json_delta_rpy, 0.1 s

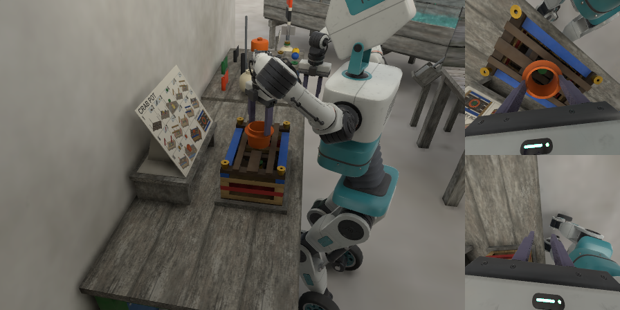R 280 -175 228, 0 0 -100, -99 -14 0, 44. L 343 191 247, 0 0 -100, -91 41 0, 84. Base. Camera -157 1178 900, 43 -69 -58, -85 -53 -1

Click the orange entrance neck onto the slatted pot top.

{"left": {"position": {"x": 0.1, "y": -0.3, "z": -7.4}, "grip": 0.54}}
